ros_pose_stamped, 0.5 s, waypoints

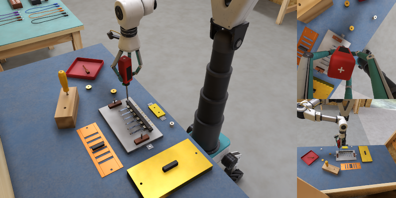R 424 -134 172, -3 -8 -100, -100 7 2, 32, tips 0 -42 197, 14 4 200, 10 6 196. Base. Camera 884 592 808, -45 -59 -67, -79 61 0
pose: {position: {x: 0.4241, y: -0.1336, z: 0.1717}, orientation: {x: 0.681, y: -0.731, z: 0.020, w: 0.038}}
gripper: {position: 0.0322}
thumb: {thumb_x: 0.0000, thumb_y: -0.0418, thumb_z: 0.1975}
index: {index_x: 0.0140, index_y: 0.0039, index_z: 0.2001}
middle: {middle_x: 0.0096, middle_y: 0.0058, middle_z: 0.1956}
base: {forward: 0.0000, left: 0.0000, turn_left: 0.000}

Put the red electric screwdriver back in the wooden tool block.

pose: {position: {x: 0.4599, y: -0.1450, z: 0.2135}, orientation: {x: 0.627, y: -0.778, z: 0.019, w: 0.037}}
gripper: {position: 0.0591}
thumb: {thumb_x: 0.0010, thumb_y: 0.0004, thumb_z: 0.1865}
index: {index_x: -0.0482, index_y: -0.0259, index_z: 0.1592}
middle: {middle_x: 0.0458, middle_y: -0.0264, middle_z: 0.1628}
base: {forward: -0.0001, left: 0.0002, turn_left: 0.000}
